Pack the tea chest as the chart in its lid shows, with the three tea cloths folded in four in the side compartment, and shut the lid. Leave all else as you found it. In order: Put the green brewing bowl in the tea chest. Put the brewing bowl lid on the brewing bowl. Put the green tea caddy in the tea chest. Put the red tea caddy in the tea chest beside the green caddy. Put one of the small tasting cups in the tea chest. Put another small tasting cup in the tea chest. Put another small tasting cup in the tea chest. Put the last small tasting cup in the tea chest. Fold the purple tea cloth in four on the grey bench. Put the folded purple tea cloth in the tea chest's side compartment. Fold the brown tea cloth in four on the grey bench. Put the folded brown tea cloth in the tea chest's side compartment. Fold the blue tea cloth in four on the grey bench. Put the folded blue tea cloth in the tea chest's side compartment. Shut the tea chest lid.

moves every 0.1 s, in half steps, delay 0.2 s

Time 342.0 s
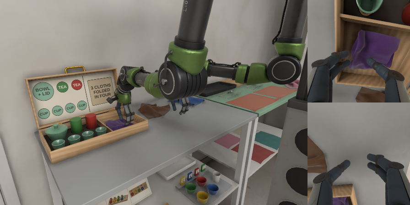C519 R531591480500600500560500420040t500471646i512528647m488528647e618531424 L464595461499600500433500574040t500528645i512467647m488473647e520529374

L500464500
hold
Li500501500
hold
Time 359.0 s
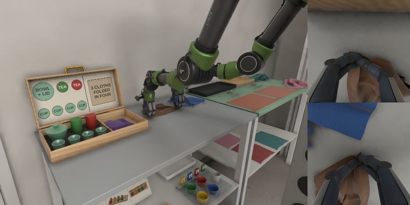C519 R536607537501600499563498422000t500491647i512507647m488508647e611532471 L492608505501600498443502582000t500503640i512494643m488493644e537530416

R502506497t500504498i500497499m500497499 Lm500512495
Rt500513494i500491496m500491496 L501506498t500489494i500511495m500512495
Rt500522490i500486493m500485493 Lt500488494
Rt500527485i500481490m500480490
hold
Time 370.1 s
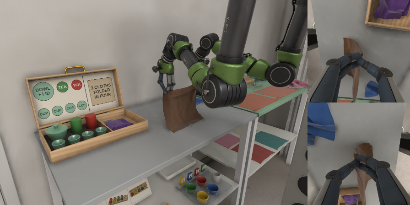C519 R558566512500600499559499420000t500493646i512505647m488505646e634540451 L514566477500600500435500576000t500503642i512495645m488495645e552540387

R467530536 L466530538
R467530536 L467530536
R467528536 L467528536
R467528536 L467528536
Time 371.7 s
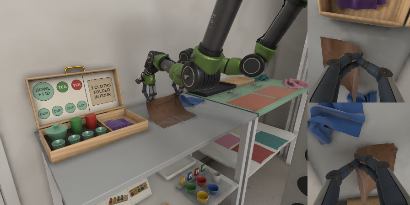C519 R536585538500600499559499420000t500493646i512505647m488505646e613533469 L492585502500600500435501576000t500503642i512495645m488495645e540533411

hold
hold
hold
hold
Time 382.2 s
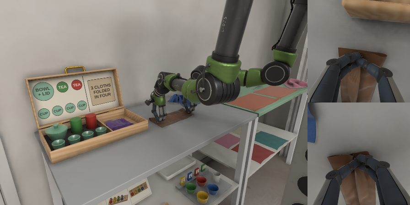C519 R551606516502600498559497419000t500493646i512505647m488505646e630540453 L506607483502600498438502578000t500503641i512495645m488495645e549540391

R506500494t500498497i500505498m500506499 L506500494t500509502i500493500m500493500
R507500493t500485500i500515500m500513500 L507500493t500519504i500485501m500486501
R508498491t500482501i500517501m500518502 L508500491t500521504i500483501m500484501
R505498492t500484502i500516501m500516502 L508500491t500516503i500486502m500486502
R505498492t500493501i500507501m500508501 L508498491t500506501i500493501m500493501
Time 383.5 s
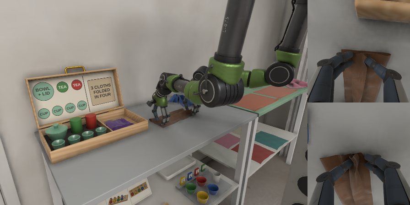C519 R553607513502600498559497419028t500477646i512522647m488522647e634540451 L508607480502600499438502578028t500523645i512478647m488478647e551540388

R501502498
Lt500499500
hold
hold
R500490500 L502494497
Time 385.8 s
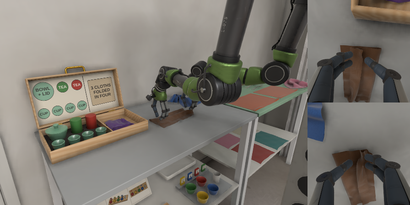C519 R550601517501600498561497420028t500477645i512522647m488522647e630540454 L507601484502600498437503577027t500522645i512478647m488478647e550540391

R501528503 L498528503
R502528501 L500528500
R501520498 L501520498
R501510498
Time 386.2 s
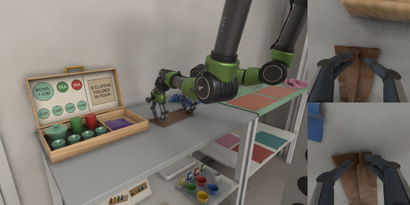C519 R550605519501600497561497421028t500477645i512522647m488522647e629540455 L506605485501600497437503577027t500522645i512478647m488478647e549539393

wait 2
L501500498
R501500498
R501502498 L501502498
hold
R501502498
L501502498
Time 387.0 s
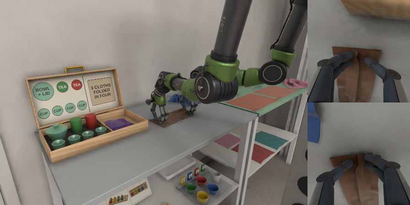C519 R550607519501600498561497421028t500477645i512522647m488522647e629539455 L506607485501600497437503577027t500522645i512478647m488478647e549539394

hold
R501502498
Lt500501500
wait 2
R502502497t500490501i500509500m500508500 Lt500510500i500491500m500491500
R503502495t500483500i500516499m500515499 L503502495t500517500i500482500m500482500
R507502493t500481499i500517499m500513499 L504502493t500519499i500480499
R507502493t500483499i500514499m500508500 L505502492t500515499i500483499m500491500
R508502491t500489499i500504500m500502500 L507500493t500510499i500489499m500498500
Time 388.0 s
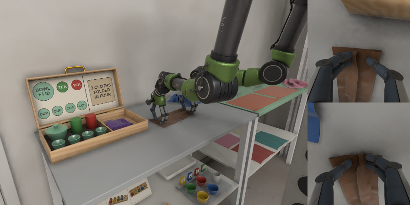C519 R550607519501600498561498421038t500472646i512528647m488528647e629539455 L506607485501600497436503577040t500530645i512473647m488472647e549539394

R508502491t500496500 L507500493t500503500i500496500
R508502491t500509500i500493500m500495499 L508502491t500490500i500508500m500505499
R508502491t500504501i500497501m500499500 L506502490t500480498i500517499m500511498
Rt500505501i500497500 L506502490t500472495i500523498m500517497
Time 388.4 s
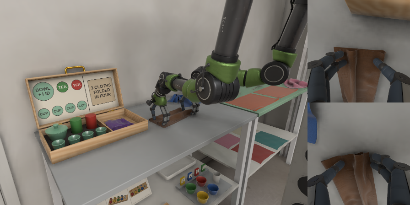C519 R551607517501600498561498421063t500457644i512539646m488535646e630540454 L507608484501600497437503577066t500544644i512457646m488464647e549539392

R505502492t500504500i500497500m500496500 L505500492
Rt500512499i500491499m500490499 L506500494t500489498i500511499m500510499
Rt500516497i500488498m500487498 L504500498t500498501i500506500
Rt500501500i500499500m500499500 L501502498t500502503i500502501m500502501
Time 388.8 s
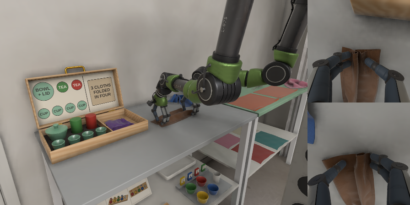C519 R552607517501600498561498421056t500461645i512535646m488533646e631540453 L508608483501600497437503577025t500519641i512476645m488478644e550540391

R502502497t500503500i500497500m500498500 L501502498t500503503i500500501m500500502
Rt500503500i500497500m500497500 Lt500503502i500499501
R501502498t500503501i500496500m500497500 L501504498i500499501
Rt500501501i500498501 Lt500502501m500499501
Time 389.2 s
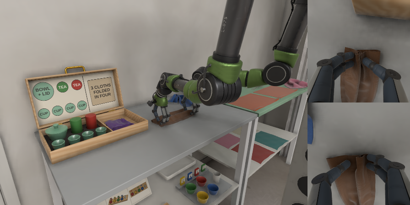C519 R552608516501600498561498421039t500471644i512528646m488526646e631540453 L508608483501600497437503577019t500518643i512481645m488482644e550540391

Rm500500501 Lt500502501m500498501
Lt500503501i500498501
hold
Lt500503501
R501500498 L501502498m500498501
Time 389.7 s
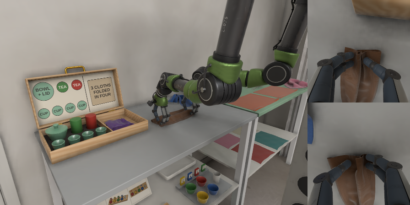C519 R552608516501600498561498421033t500473644i512525646m488523646e631540453 L508608483501600497437503577022t500520644i512480645m488482645e550540391

R501490498499500497500 L501490498
R501476498t500499501 L501476498501498498500
R501462498 L501462498
R501452498 L502452497
R502450497t500493500i500508500m500510500 L502450497t500504501i500496501m500494501
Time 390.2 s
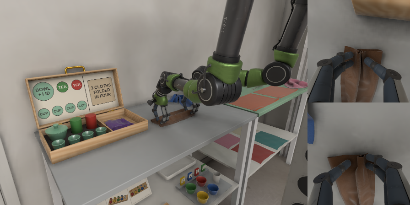C519 R552605516502600498561497421035t500472645i512525647m488523646e631540453 L508605483502600498436503577025t500522645i512479646m488480646e550540390

R501450498t500492500i500510500m500512500 L502450497t500513501i500487501m500486501
R501452498 L501452498t500514500i500486500m500485500
R500454500 L500454500t500511500i500489500
R500466500m500502500 L500466500
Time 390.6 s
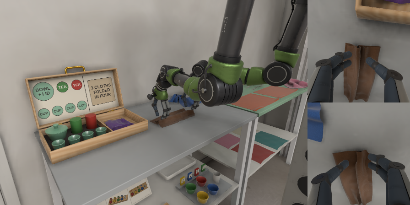C519 R552598516502600498561497421048t500467645i512532647m488531647e632540452 L508598482502600498436503577039t500529646i512473647m488473647e551540390

hold
R501492498 Lm500499500
hold
hold
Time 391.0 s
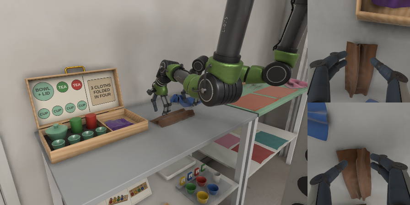C519 R552593516502600498561497421053t500465645i512535647m488535646e632540453 L508593483502600498436503577055t500537646i512465647m488465646e551540390

R512496503500504500500 L504498505502488501500t500496500i500504500m500504500
R523494508500506500500 L509496513501474503500t500495500i500505500m500505500
R533492512500508500500 L513494518501464503500t500495500i500505500
R537492512502508501500 L516494520499458502500i500502500m500501500
R539492513502508501500 L516494520502458501500t500491498i500507499m500506499
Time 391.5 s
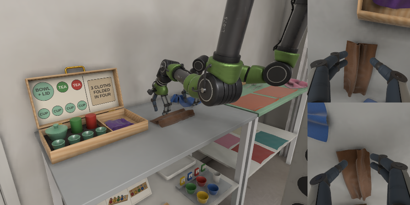C519 R553593517502600498560497420053t500465645i512535647m488535646e632540452 L508593483502600498432502573050t500534646i512467647m488467646e551540391

R537492512502508501500 L515492521502458501500t500497500i500503500m500502500
R537492512 L513494520502458501500t500492498i500507499m500506499
R537492512500506500500 L515494521499458502500t500503501i500498501m500499501
R537492512502506501500 L515494521499458502500i500498500
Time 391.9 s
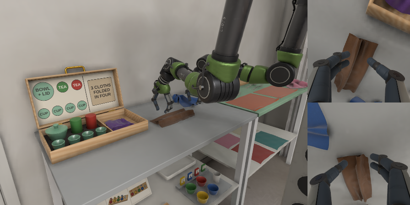C519 R559592519501600498557498418053t500465645i512535647m488535646e635541451 L511592487501600499417502556038t500527645i512473646m488472646e550539395

R536490514502508501500 L516494520499458502500
R537492512502508501500 L513492520502458501500m500499500
R537492512502508501500 L514492519502456501500
R537492512501508498500 L513492520502456501500
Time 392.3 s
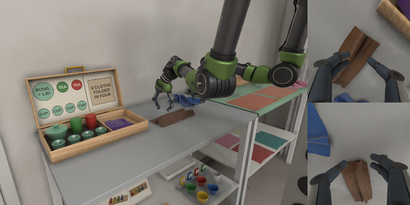C519 R566590522501600498553498415053t500465645i512535647m488535646e638541449 L513591491501600499405501532041t500530646i512472647m488471647e550537402

R536490514501508498500 L514494519499456502500
R536490514501508498500 L515496521499458502500
R536492511502508501500 L516498520499458502500
R537494512502508501500 L516502520500458500500
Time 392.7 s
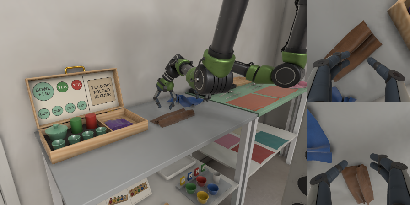C519 R571589524501600499549499413053t500465645i512535647m488535646e640541447 L515591494500600500400500508042t500530646i512471646m488471647e550535409

R536492511502508501500 L516506520500458500500
R537492512502510501500 L516510520501458498500
R536492511500512500500 L516512520501458498500
R537494512500514500500 L516514520501458498500
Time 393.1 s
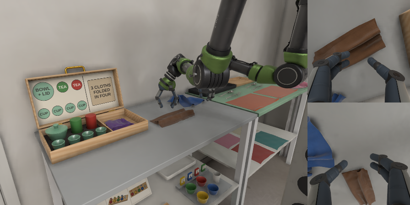C519 R577588526500600500546500411053t500465645i512535647m488535646e642541446 L518591497500600500401500488042t500530646i512471646m488471647e550533414

R537494512500516500500 L518516521501458498500
R538494510501516498500 L519516519500458500500
R538494510501516498500 L518514521500458500500
R536494511500516500500 L516514520501458498500
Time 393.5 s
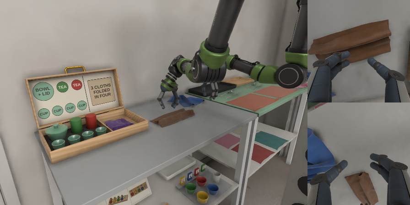C519 R583587528500600499538500408053t500465645i512535647m488535646e643541444 L520594501501600501408501462042t500530646i512471646m488471647e549528424

R536494511500516500500 L515512517499460497500
L511508512499470497500
R515496503
hold
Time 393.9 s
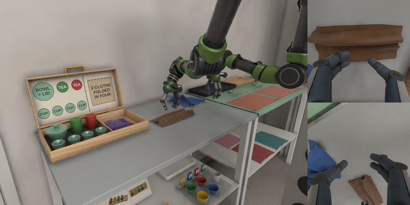C519 R588587530500600499531500405053t500465645i512535647m488535646e643541443 L523596504501600501417501444042t500530646i512471646m488471647e549524430

L500500496500498500500
hold
hold
hold
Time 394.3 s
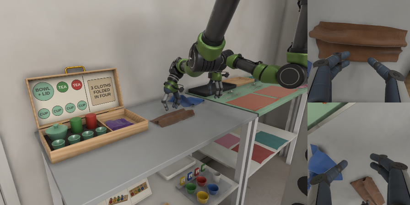C519 R590586531500600500529500404053t500465645i512535647m488535646e644541443 L524597505501600500422501438042t500530646i512471646m488471647e548522432

hold
hold
R498498496
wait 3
L501498498
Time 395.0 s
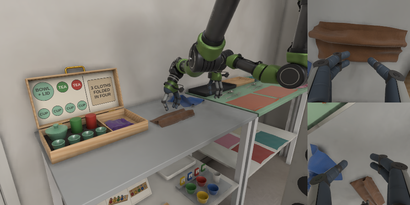C519 R590586531500600500529499404053t500465645i512535647m488535646e644541443 L524597505501600500422501438042t500530646i512471646m488471647e548522432

hold
R495500497t500505500i500492500m500492500 L499496494500506500500t500499500m500501500
R488502492500496500500i500490500m500490500 L493496488500518500500t500493498i500505499m500505499
R479502489500492500500i500495500m500495500 L489494481500530500500t500496500i500503500m500503500
R474502485502490501500t500505500i500495500m500495500 L485492479502538501500t500494498i500504499m500505499
R471502486502490501500t500505500i500497500 L484490478502542501500t500488497i500510498m500510498
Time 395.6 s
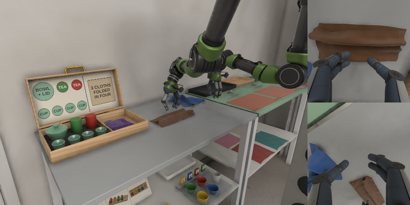C519 R589587530500600499530499404043t500468645i512528647m488528647e644541443 L523597505501600500418501442037t500527645i512473646m488473646e548523431

R471502486502490501500t500505500 L485492476502542501500t500499500i500501500m500501500
R473502487500490500500t500504499i500496499m500496499 L485492476500542500500t500495499i500505499m500505499
R473502487500490500500t500501500i500499500m500499500 L486492477499542502500t500507502i500496501m500496501
R473504487500490500500 L485490479501544503500i500497501m500497501
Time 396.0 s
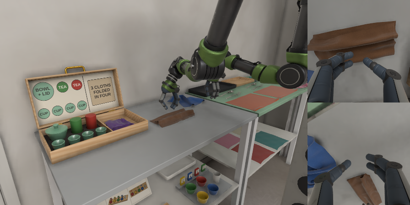C519 R584587528500600500535500407033t500474645i512524647m488525646e643541444 L520595501501600500406501465025t500521644i512478645m488478646e549529422

R473504487500490500500 L485492476501542503500
R474502485500490500500 L485492476502542501500
R472502484500490500500 L485492476500540500500
R472502484500490500500 L485492476500542500500
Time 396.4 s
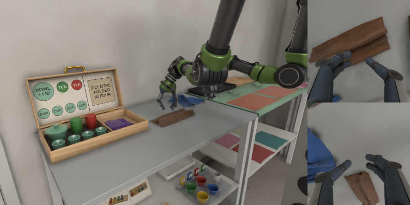C519 R580588527500600500540500408033t500474645i512524647m488524646e643541445 L518594498501600500401501485032t500525645i512476646m488476646e549532417

R473504487502490501500 L486492477500542500500
R471504486502490501500 L486494477502542501500
R468506484500490500500 L486494477502542501500
R463506483500490500500 L487498475502542501500
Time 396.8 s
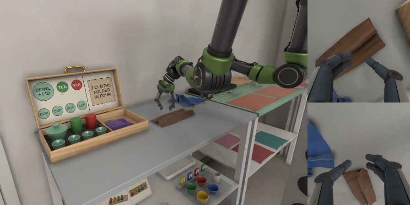C519 R575589525500600500546500411033t500474645i512524647m488524646e642541446 L516593495501600500401501511033t500526645i512476646m488476646e550535408

R460508481500490500500 L487500475502542501500
R457510482500490500500 L489504476500542500500
R455512481500490500500 L488506474500542500500
R455512481499492502500 L490506475500542500500
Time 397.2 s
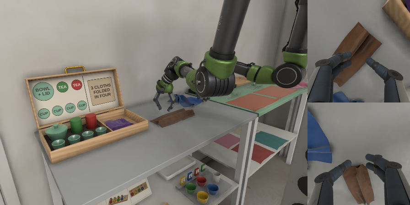C519 R569590522500600500551500414033t500474645i512524647m488524646e640541447 L513593491501600500406501534033t500526645i512476646m488476646e550538401

R455512478499492502500 L490506475502542501500
R455510478501490503500 L490504475502542501500
R455512478502490501500 L490506475502540501500
R458512480500490500500 L490506475500540500500
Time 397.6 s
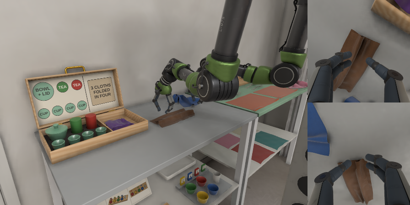C519 R562592520500600500554500416033t500474645i512524647m488524646e638541449 L512594488501600500415501553033t500526645i512476646m488476646e550539396

R460514481500490500500 L490506475500542500500
R463520483500492500500 L491512477500538500500
R468532487500494500500 L493528481500530500500
R478546490 L496542488502520501500
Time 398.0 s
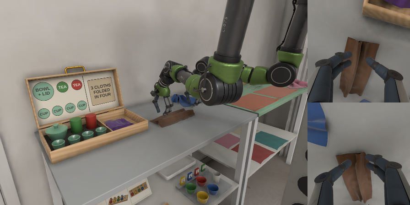C519 R554595516500600500559500420033t500474645i512524647m488524646e634540451 L510596483500600499431501573033t500526645i512476646m488476646e551540389

R487558494 L498554492
R496554495 L500550496
R499536497 L501532498
hold
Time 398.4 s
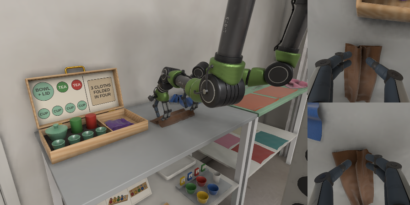C519 R551602515501600500560500420033t500474645i512524647m488524646e633540452 L509602482500600500438500578033t500526645i512476646m488476646e551540388

hold
hold
hold
hold
L501500498
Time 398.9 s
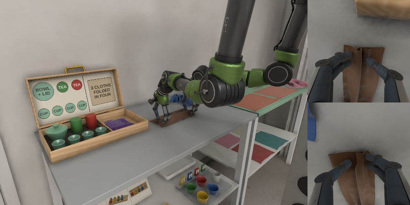C519 R551605515500600500560500420033t500474645i512524647m488524646e632540452 L509605482500600500438500578033t500526645i512476646m488476646e551540388

R503498499
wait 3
Rt500504500i500496500m500496500 L501496498t500497500i500503500m500504500
Rt500505500i500495500m500495500 Lt500496500i500504500m500505500
Ri500495500 Li500504500
Rt500505500i500495500m500495500 Lt500496500i500504500m500505500
Rt500505500i500495500m500495500 Lt500496500i500504500m500505500
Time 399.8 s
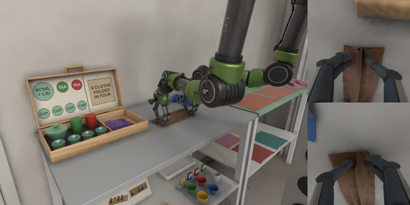C519 R551605515500600500560500420026t500477645i512521647m488521646e633540452 L509605482500600500438500578027t500523645i512478646m488479646e551540388

Ri500495500m500495500 Li500504500m500505500
Rt500505500i500495500m500495500 Lt500496500i500504500m500505500
Rt500505500i500495500m500495500 Lt500496500i500504500m500505500
Ri500495500m500495500 Li500504500m500505500
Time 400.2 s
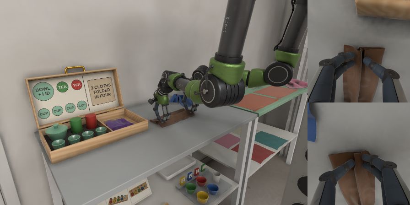C519 R551605515500600500560500420016t500483645i512516647m488516647e633540452 L509605482500600500438500578018t500519645i512482646m488484646e551540388

Rt500505500i500495500m500495500 Lt500496500i500504500m500505500
Rt500505500i500495500m500495500 Lt500496500i500504500m500505500
Rt500505500i500494500m500495500 Li500504500m500505500
Rt500506500i500493500m500495500 Lt500496500i500504500m500505500
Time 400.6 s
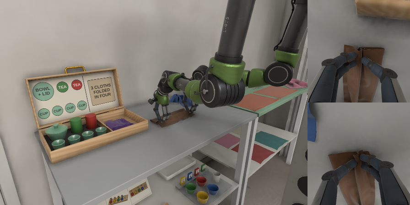C519 R551605515500600500560500420006t500487646i512511647m488511647e633540452 L509605482500600500438500578009t500515645i512487646m488490647e551540388

Rt500506500i500492499m500494500 Lt500496500i500504500m500505500
Rt500502499i500492498m500494499 Lt500496500i500504500m500505500
Ri500491498m500493499 Lt500496500i500505500m500505500
Rt500508496i500494497m500494497 L501498498t500496500i500505500m500505499
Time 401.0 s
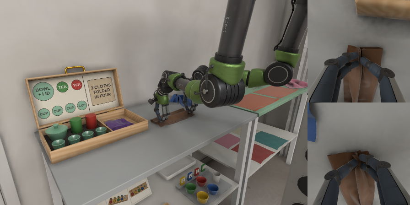C519 R551605515500600500560500420000t500490647i512506648m488507648e633540452 L509605482500600500438500578000t500510645i512491646m488495647e551540388

Rt500517492i500489494m500488494 Lt500495500i500505500m500504499
Rt500525487i500484491m500483491 Lt500496500i500506500
Rt500526486i500482490m500481490 Lt500497499i500502499m500503499
Rm500482490 Lt500488494i500509495m500511495
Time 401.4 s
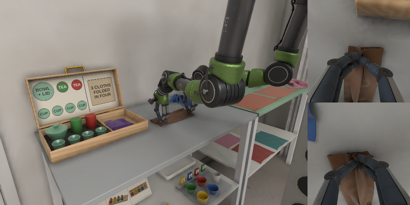C519 R551605515500600500560500420000t500491646i512504647m488505647e633540452 L509605482500600500438500578000t500509647i512494648m488496648e551540388

Lt500479488i500516491m500518491
Lt500474485i500520489m500522488
R500498500 L501498498
R499488502 L499488502t500476486i500519490
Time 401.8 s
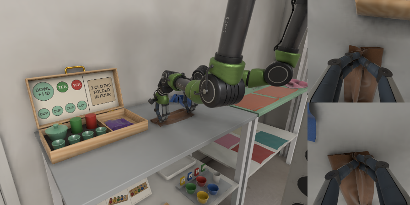C519 R551605515500600500560500420000t500492645i512504647m488504647e632540452 L509605482500600500438500578000t500508646i512495647m488497648e551540388

R497476505500498500500 L495478504
R495468508 L493470507
R494464510 L493466507
R494464510 L492464509
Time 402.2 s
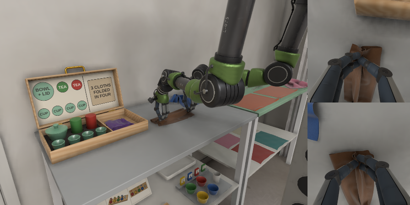C519 R551603516500600500561500421000t500492645i512504647m488504647e632540452 L509602483500600500438500578000t500507645i512495647m488498647e551540388

R494462510 L492464509
R494462510 L490464508
R494464510 L493466507
R496474507 L495474504
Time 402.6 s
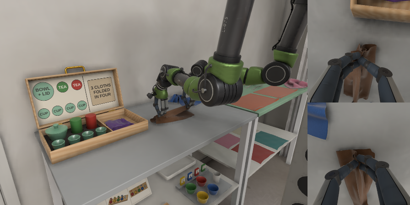C519 R549598517500600500561500421000t500492645i512504647m488504647e631540453 L508598484500600500438500578000t500507645i512495647m488498647e551540390

hold
hold
hold
hold
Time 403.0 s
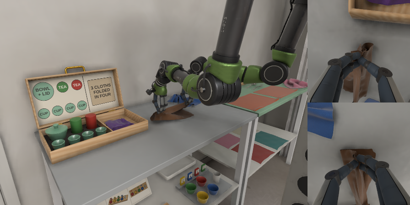C519 R548594519500600500561500421000t500492645i512504647m488504647e630540454 L507594485500600500438500578000t500507645i512495646m488498647e550540391

Lt500477487i500519491
Lt500485491i500511494m500511493
Lt500500497i500497498m500496498
Lt500511500i500487500m500485500
Lt500513501i500485500m500483500
Lt500514502i500486501m500484501
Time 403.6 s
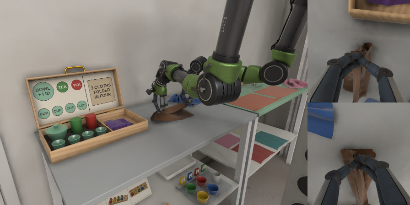C519 R549594519500600500561500421000t500492645i512504647m488504647e629540454 L507594485500600500438500578000t500509644i512493645m488494646e550540391

Lt500506501i500494501m500493501
Lt500501500m500498500
Li500501500m500501500
hold
